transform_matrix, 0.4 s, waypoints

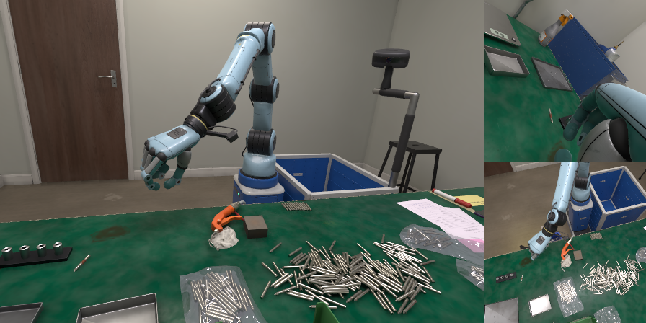R 714 565 871, 28 -2 -96, 77 60 21, 5, tips 21 39 128, 21 73 130, 7 52 88, -12 48 79, -26 47 71. Camera 704 1195 1156, -28 -91 -32, -96 27 6
matrix: -0.566 0.774 0.283 0.714 0.803 0.596 -0.025 0.565 -0.188 0.213 -0.959 0.871; gripper: 0.005; thumb: 0.021 0.039 0.128; index: 0.021 0.073 0.130; middle: 0.007 0.052 0.088; ring: -0.012 0.048 0.079; little: -0.026 0.047 0.071

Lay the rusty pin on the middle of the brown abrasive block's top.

matrix: -0.127 0.978 0.168 0.790 0.959 0.077 0.274 0.584 0.255 0.196 -0.947 0.843; index: 0.021 0.072 0.130; ring: -0.012 0.049 0.079; little: -0.025 0.047 0.071
